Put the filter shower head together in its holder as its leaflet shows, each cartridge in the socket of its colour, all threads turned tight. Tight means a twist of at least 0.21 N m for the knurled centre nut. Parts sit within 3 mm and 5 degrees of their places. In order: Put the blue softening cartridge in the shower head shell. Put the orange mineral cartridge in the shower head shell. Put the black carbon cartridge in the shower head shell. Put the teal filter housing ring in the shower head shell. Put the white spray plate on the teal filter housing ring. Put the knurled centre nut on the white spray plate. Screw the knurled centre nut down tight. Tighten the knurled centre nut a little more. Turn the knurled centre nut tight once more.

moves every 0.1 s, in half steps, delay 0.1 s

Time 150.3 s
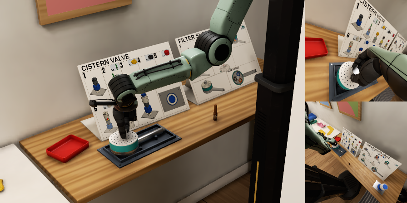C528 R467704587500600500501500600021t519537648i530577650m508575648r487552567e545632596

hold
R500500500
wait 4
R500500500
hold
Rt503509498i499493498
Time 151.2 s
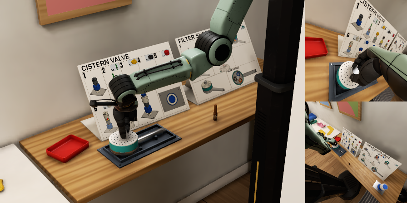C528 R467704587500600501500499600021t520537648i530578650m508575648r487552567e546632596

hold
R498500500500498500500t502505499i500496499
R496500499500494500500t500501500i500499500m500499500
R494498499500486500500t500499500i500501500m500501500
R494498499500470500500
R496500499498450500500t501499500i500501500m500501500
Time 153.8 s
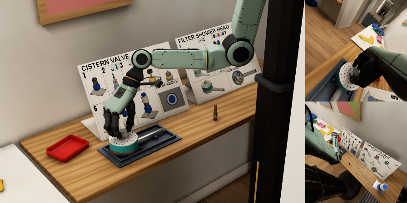C528 R466703587499600501437500422031t520531649i531581650m508581650r487548579e567642618

R500500500500430498500
R498500500500426498500
R498500500500420498500t500501500
R500500500501414496500
R500500502501420496500
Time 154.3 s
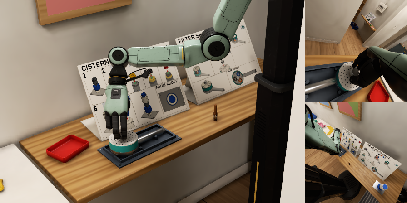C528 R466704587499600500507500400032t520530649i531581650m508581650r487548579e544634619

R500498500500434498500
R502498500500452498500
R502498500502478498500
Rr500500501
hold
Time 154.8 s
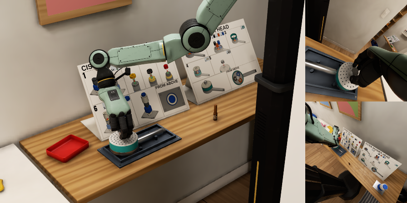C528 R466703587500600500542500409031t520531649i531581650m508581650r487548579e532627617

hold
Rt500503500i500496500m500497500
R500500500500502500500t500505500i500495500m500495500
R502500500500504500500t500502500i500494500
R502500500500508500500i500499500m501500500
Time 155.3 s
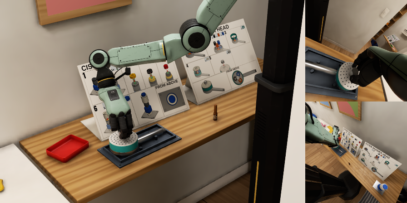C528 R466703587500600500540500408025t520533649i531576650m508576650r487548580e532627617

R502500500500520500500t500506498i500499499m500500499r500500499
R502500500500534500500t501511498i499497499m500498499r500500496
R502500500500556500500t501512497i499496498m500496498
R500500500500578500500i499494498m500497499r500500496
R502500500500584500500t502510498i499492498m500497499r500500497
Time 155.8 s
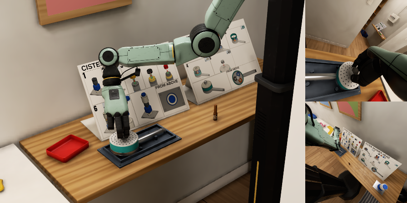C528 R466704587501600501489501401021t518536648i531576649m508574648r487549575e546635619

R502500500500580502500r500500497
R502500498500576502500t503510498r500500497
R502500498500570502500t504510498r500501497
R502500498500566502500i499494499m500498500r500501497
R500500498500562502500
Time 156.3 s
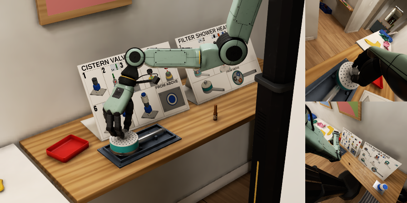C528 R466703587501600500432501426020t517535649i531575650m508574648r487549571e568642618

R500500498500558502500t504511497i499494498r500501497
R499500496500554502500
R499500496500550502500
R499500496500550502500t505512497r500502499
R499500496500550502500
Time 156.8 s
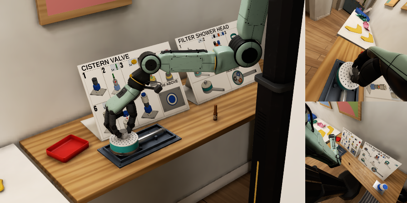C528 R466704588501600500405501470020t518535648i531575650m508573649r487551568e577643617

R499500496502550502500
R497500496502550500500
R497500496500550500500
R497500496500552502500
R497500494502556502500
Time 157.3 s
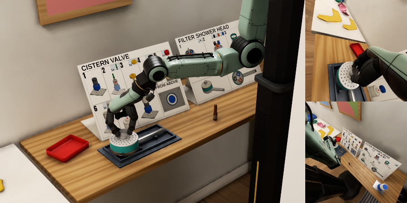C528 R466704588500600500402500518020t518535648i531575650m508573649r487552567e578643616

R497500494502558500500
R495500495500560500500
R495500495502566500500
R495500495502570500500t506512497
R493500497502574500500
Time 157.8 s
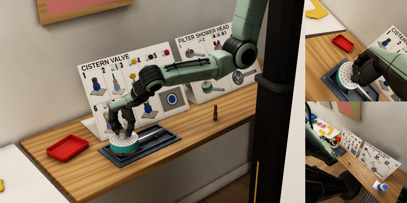C528 R467704588500600500436500577020t518535648i530575650m508573649r487552567e567641608

R493500497502580498500
R493500495500584498500
R493500497502576500500
R493500497502562500500t507511498m500498499
R494498499500538498500
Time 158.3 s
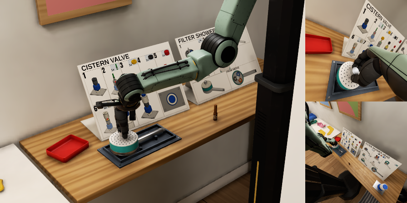C528 R467704587499600500494500600020t518536648i531575650m508574649r487552567e547633597

hold
hold
hold
R500500500500500500500
hold
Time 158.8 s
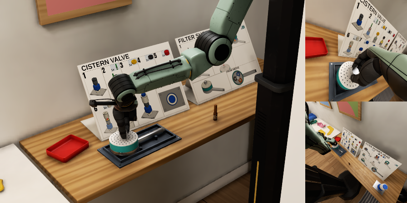C528 R467704587500600500501500600020t520536648i531576650m508574649r487552567e546632597

hold
hold
R500500500
hold
hold
hold
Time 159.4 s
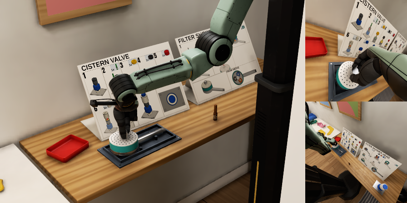C528 R467704587500600500500500600020t521536648i531576650m508574648r487552567e546632597

R500500500
Rt503510497
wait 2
R494500499500496500500t502509498
R492500499500488500500t501504499i500497499m500499499
R492500499500474500500t501500500i501500500m500501500
R494500499500456500500t501499500i500501500
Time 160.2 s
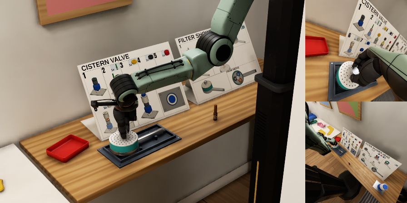C528 R466704587501600500485500599023t520535648i531577650m508575649r487552567e548633598

R496500499500436502500m500501500
R498500498500422502500t501499500i499502500
R500500500498420502500t501498500i500503500m500501500
R500500500498422502500t500497500i500503500m500502500
R500500500500426500500
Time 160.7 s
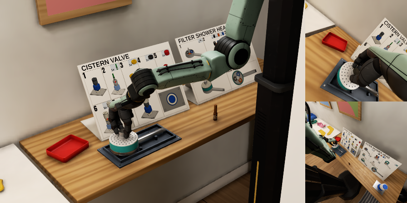C528 R466703587501600500428500569028t521532648i531580650m508578649r487552567e567641608

R500502500500434500500t500499500
R502502500498438502500m500501500r500498504
R502500502498442502500t499500500m500502500r500498506
R503500504498446500500r500498506
R502502502498448500500r500499504
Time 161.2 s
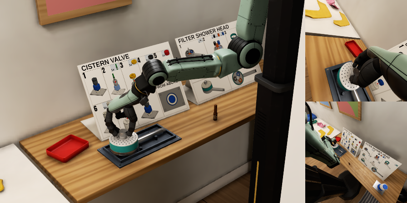C528 R466703587500600501401500516031t520531648i531581650m508580649r487550573e577643615

R500504500498450500500
R500502500498450500500m500501501r500499503
R502500502500450500500r500499504
R502500502500452500500
R500502502498450498500
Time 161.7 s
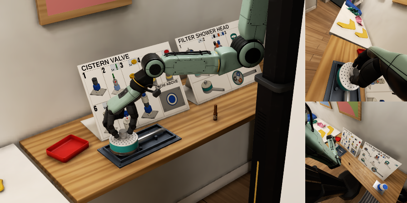C528 R466703587500600501405500468031t520531648i531581650m508581650r487548578e578643617

R500502500498448498500
R498500500500448498500
R500500500500446498500r500500501
R500500500500440498500
R500500502500438498500
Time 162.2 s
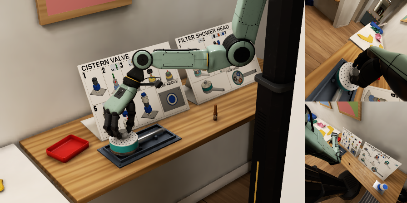C528 R466704587500600501435500424031t520531648i531581650m508581650r487548579e568642618

R500500502500432498500
R500500500500426498500
R500500500500422498500
R500500500500416498500
R500500500502416498500
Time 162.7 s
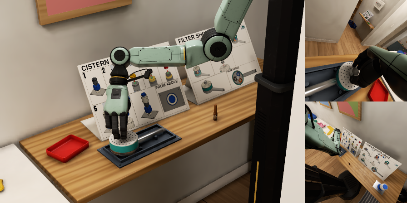C528 R466704587499600500502500400031t520531648i531581650m508581650r487548579e546635619

R500498500501428496500
R502498500501446496500
R502498500502470498500
hold
R502498502
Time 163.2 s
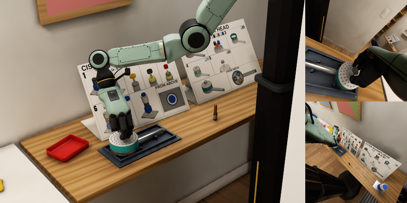C528 R466704587500600500542500409031t520531648i531581650m508581650r487548579e532627617

hold
Rt500502500i500498500m500498500
R500500500500502500500t500504500i500495500m500495500
R500500500500504500500t500504500m500495500
R500500500500506500500t500504500i500495500m500495500
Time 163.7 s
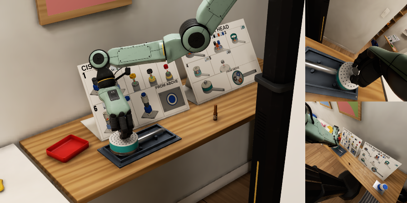C528 R466704587500600501541500409025t520533649i531577650m508577650r487548579e532627617

R502500500500508500500t500502500i500499500m500500499
R502500500500518500500t500506499i499498499m500499499r500500498
R500500500500534500500t501510497i499496498m500497498r500500496
R500502500500558500500t502511497
R502502500500576500500t502511497i499494498m500496499r500500496
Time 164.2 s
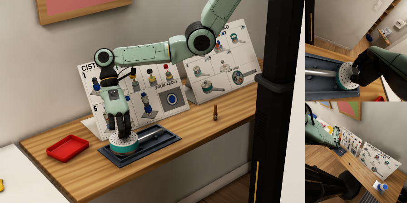C528 R466704587501600501513501401021t519535648i531576649m508574648r487548576e541632618

R504500499498580502500r500500497
R502500498500580502500i499494499r500500497
R502500498500576502500r500501497
R500500498500570502500t503511498r500501497
R500500498500566502500
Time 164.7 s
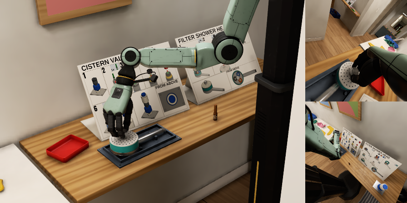C528 R466704587501600500443501418021t518535648i530575650m508574649r487549571e564641618

R500500498500562502500r500501497
R500500498500558502500
R500500498500554502500
R499500496500550502500r500502499
R499500496502550502500
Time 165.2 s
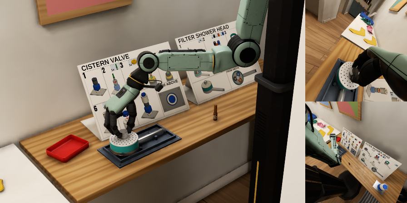C528 R466704588501600500408500460021t518535649i530575650m508574649r487551568e576643618

R499500496502550500500
R497500496500550500500
R497500496500550502500
R497500496502550502500
R497502496502548500500
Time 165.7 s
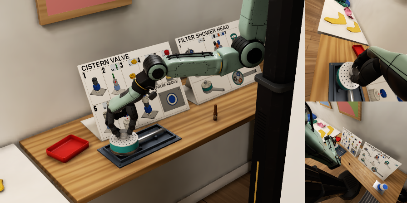C528 R466704588500600500400500508021t518535649i530575650m508574649r487552567e578643616

R497502496502544500500t505512497
R497500496502538500500
R495500497502522500500
hold
hold
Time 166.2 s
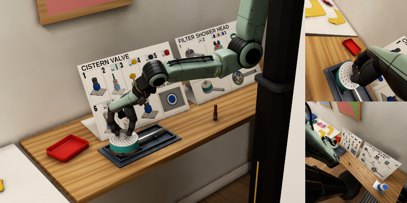C528 R466704588500600500406500535021t519535649i530575650m508573649r487552567e575643614

R495500497500502500500t505515496i499494498m500496499
Rt506524492i499489497m499492497r500499501
R495500497500504500500t506529490i498487496m499490496
R495500497500506500500t506530489i498486495m499489495
R497500496502508500500i498485495r499500500
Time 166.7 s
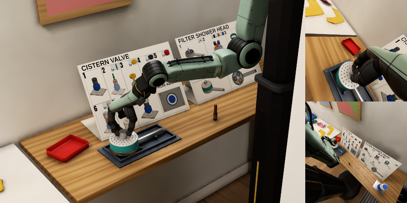C528 R467704588500600500408500539019t519536648i530575650m507572648r487551568e575643614

R497500496502512500500t506529490m500490496
R495500497500520500500r500501499
R497500496500528500500
R498500498502530500500
R498500498502532500500
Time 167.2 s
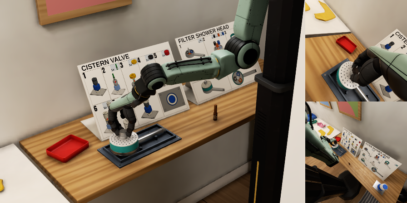C528 R467704588500600500420500559019t520536648i531575650m507572649r486552567e571642611

R497500496500532500500
R498500498500532500500
R498500498500532500500
R498500498502532498500
R498500498502532498500
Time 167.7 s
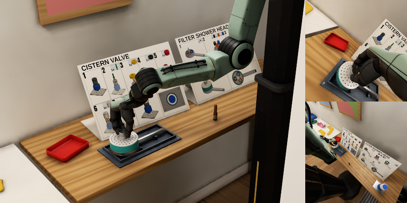C528 R467704588500600500439500580019t520536648i531575650m507572649r486552567e564640607

R498500498502532498500
R498500498500532498500
R496500499500532500500
R496500499502532500500
R496500499502532498500
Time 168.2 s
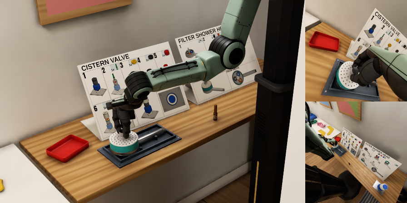C528 R467704587500600500467500594019t520536648i531575650m507572649r486552567e556637602

R496500499500532498500
R498500500500530500500
R498500500500526500500
R496500501500522498500
R496500501502518498500
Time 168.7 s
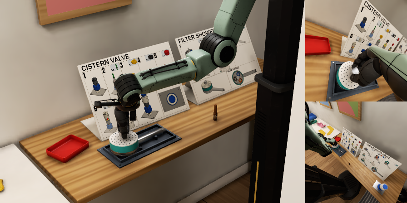C528 R467704587500600500493500600019t519536648i531575650m507572649r486552567e548633598

R498500500502514498500
R498500500500510500500
hold
R498500500500502498500
hold
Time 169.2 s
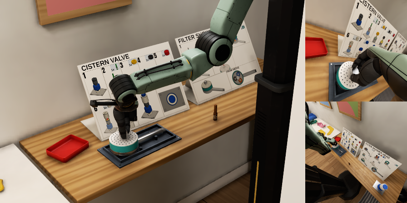C528 R467704587500600500501500600019t519536648i531575650m507572649r486552567e546632597

hold
Rt503515496i499492498m500495498
Rt501500500i500499500m500499500
Rt500499500i500501500m500501500
hold
Rt500500499i500501500m500501500
Ri500501500m500501500
Rt501496500i500505500m500505500r500500501
Rt501494500i500507500m500510500r500498505
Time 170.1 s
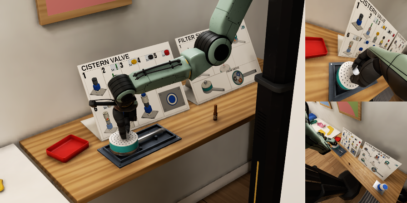C528 R467704587501600500501500600026t519532648i531578650m507576649r486552567e545632596

Ri500505500r500499506
Rt500499501m501504501r500499506
Rr500499506
Rt500501500r500498505
Rr500498504
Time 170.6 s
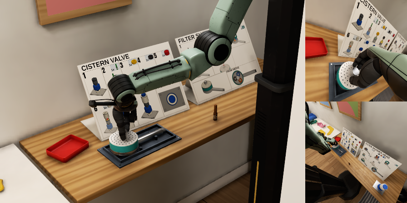C528 R467704587501600500501500600036t520529649i531583650m508583650r487549577e545631596

hold
hold
R500500500500496500500i500499500m500499500r500500501
R500500500500488500500t500505499i499497499m500497499r500501500
R502500500500472500500t500501500i500498500m500498500r500500501
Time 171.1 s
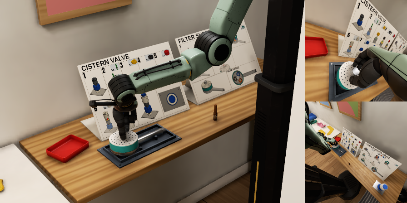C528 R467704587501600500497500600034t520530648i531582650m508582650r487548579e546632597

R502498500500454502500t500501500i500499500m500499500
R502500500500436502500t500505499i500497499m500497499r500500498
R500500502500422500500t500499500i499500500m499500500r500500499
R500500502498420500500t500503500i500498500m500498500
R500500502498424502500t500498501i500502501m500502501r500500501
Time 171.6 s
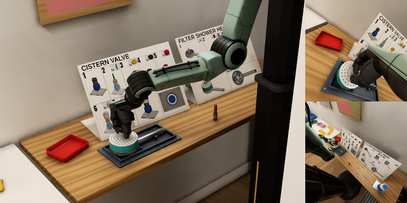C528 R467704587501600500439500579029t520532648i530580650m508580650r487548579e564640606

R500500500498428502500m500501500r500500501
R500500500498434502500
R500500500498438502500
R500500500498440502500
R500500502498444500500
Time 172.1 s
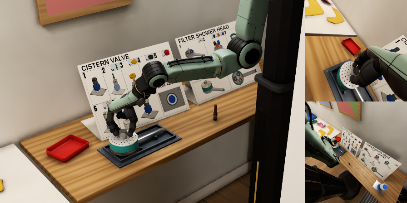C528 R467704587501600501402500521031t520532649i530581650m508581650r487548580e577643615

R500500502498448500500
R498500500498450502500
R500502500498452500500
R500500502498452500500
R500500502500450500500
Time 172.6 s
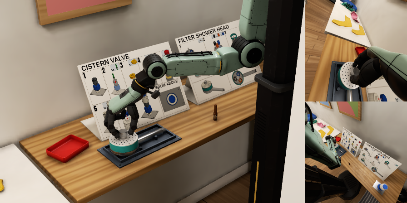C528 R467704587500600500403500477031t520532649i530581650m508581650r487548580e579643617

R500500500500450500500
R498500500498450500500
R498500500500446500500
R500500500500444498500
R500500502500442498500
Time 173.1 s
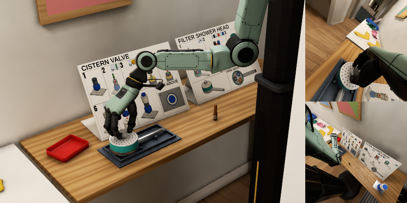C528 R467704587500600501426500432031t520531649i530581650m508581650r487548580e571642618

R500500502500436498500
R500500500500432498500
R498500500500426498500
R500500500500420498500
R500498502500418498500
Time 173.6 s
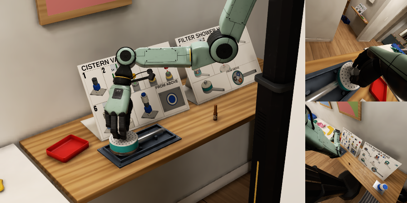C528 R467704587499600500486500401031t520531649i530581650m508581650r487548580e551637619

R500498502500416498500
R500498500502416498500
R500500500502422498500
R500498500502434498500
R500498500502456498500
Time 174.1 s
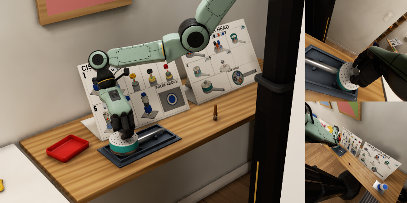C528 R466704587500600499558500418031t520531649i530581650m508581650r487548580e528624615

R502498500502482498500
hold
hold
Ri500499500
Ri500495500m500496500
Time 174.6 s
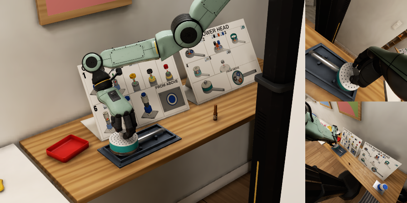C528 R467704587500600500564500423031t520531649i530581650m508581650r487548580e525622614

R500500500500502500500i500494500m500495500
R500500500500506500500i500494500m500495500
R500500500500510500500t500502500i500499500m500501500
R500500500500520500500t500507499i500498499m500499499r500500499
R500500500500534502500t500512498i500496499m500497499r500500496
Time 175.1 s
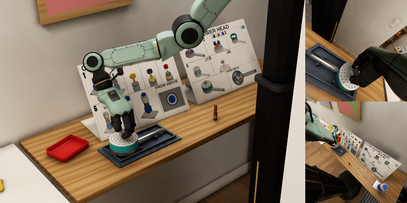C528 R466704587501600500556500417025t520532649i530575650m508577649r487548579e527624615

R500500502500558502500t501513497i499495498m500495498
R502500500500578500500i499495498m500495498r500500496
R502500500500586500500i499494498m500494498r500500497
R502500500500586502500t503510498i499495499r500500497
R500500500500584502500t504510498r500501497
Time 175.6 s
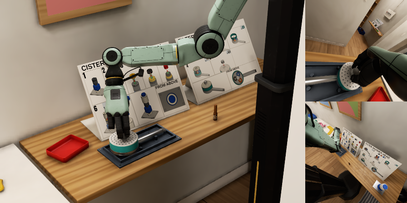C528 R467704587501600501489501401020t517535648i531573649m508576649r487548573e550636619

R500500500500578502500r500501497
R500500500500574502500
R498500498500568502500t506511498i499497499r500501497
R498500500500562502500
R498500502500560502500t502510497m499492497r500501498
